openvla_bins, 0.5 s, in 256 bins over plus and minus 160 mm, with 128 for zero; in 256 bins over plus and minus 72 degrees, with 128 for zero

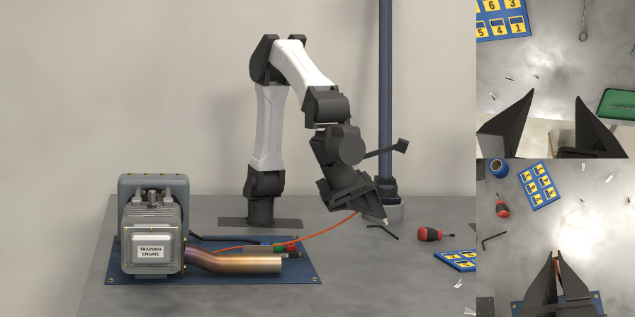R 283 107 1473, 42 87 25, 8 24 -97, 9. L 655 138 1411, -3 96 29, 100 3 2, 75. Camera 547, 3 -97 -23

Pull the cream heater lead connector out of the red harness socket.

143 176 116 128 127 128 16 128 128 128 128 128 128 255
